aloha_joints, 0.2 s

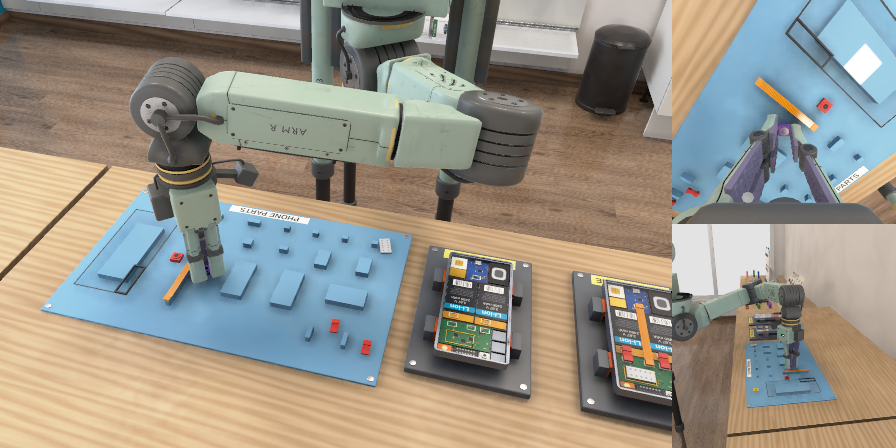R joints -38 101 77 114 74 97 152, 629 -154 893, 0 0 -100, -77 -64 0, 15. Torso joints 586. Camera 1108 159 1433, -73 -20 -66, -26 97 0
[-0.661, 1.764, 1.336, 1.990, 1.296, 1.698, 2.648, 0.12, 0.586]

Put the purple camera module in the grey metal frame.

[-0.705, 1.791, 1.279, 1.975, 1.248, 1.739, 2.666, 0.11, 0.586]
